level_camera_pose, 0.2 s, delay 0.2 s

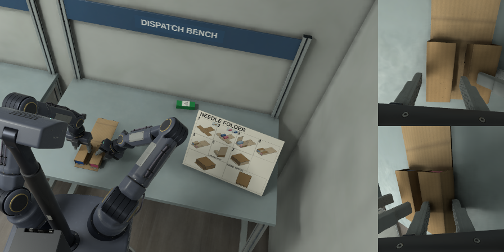R -319 1429 959, -63 77 13, 75 64 -14, 35. L -409 1399 974, 1 100 1, 98 -1 -22, 60. Base. Camera 1462, 6 77 63, 100 -8 0
R420857490437577513575564486035 L398850494501600501598499478060 B500500500

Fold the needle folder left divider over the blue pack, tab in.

R424851490439579511578562488035 L398849492514599510590492458060
